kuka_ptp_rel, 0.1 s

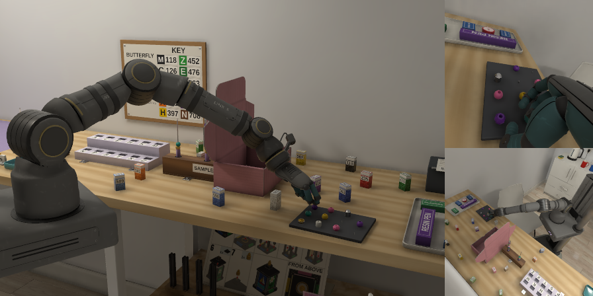R joints -15 65 -42 71 -4 32 109, 635 -199 31, 42 -5 -90, -11 -99 0, 14, tips 14 21 90, 14 58 92, 6 37 62. Torso joints 502. Base. Camera -170 -1005 498, 54 80 -28, 83 -56 -1

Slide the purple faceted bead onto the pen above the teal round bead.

PTP_REL {A1 0.72, A2 1.33, A3 0.21, A4 -2.06, A5 0.20, A6 0.61, A7 0.19}
GRIP(14.6)
